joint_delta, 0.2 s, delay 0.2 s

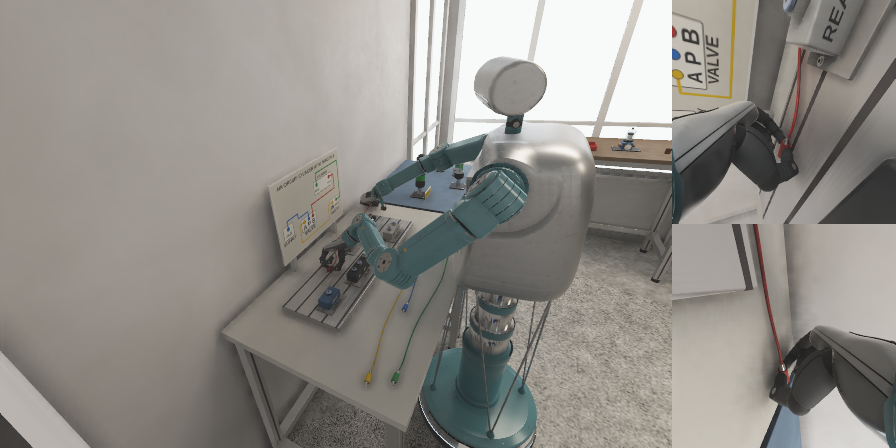R joints 69 29 -98 50 21 -46 43, 648 -391 851, 9 -64 -77, 99 14 0, 3, tips 17 33 106, 18 58 107, 6 44 68. L joints 45 16 -59 80 -6 -87 38, 553 188 870, 2 55 -84, -100 3 -1, 2, tips 18 -34 106, 19 -58 107, 7 -43 68. Torso joints 372. Base. Camera 14 938 1589, 47 -73 -49, -86 -50 -9

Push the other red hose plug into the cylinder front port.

R528529488559519475515497t502511495i502489494m500500496 L502510516536512477496498t502488494i502511495m500500496
